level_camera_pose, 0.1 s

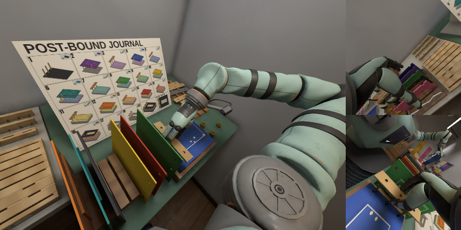R 66 296 205, -12 98 -14, -68 -18 -71, 23, tips 14 22 104, 17 57 105, 3 57 105. L -386 179 -73, 0 100 0, 68 0 -73, 81, tips 13 10 103, 18 -89 104, 3 -90 105. Base. Head -44 32. Camera 412, 16 69 71, 98 -22 0
R516574301488598486432482429023t500500500i500500500m500500500 L403545232500600500568500427081t500500500i500500500m500500500 B500500500 E500500

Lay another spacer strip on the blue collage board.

R517575302488598486431482430008t501517494i500490497m500492498
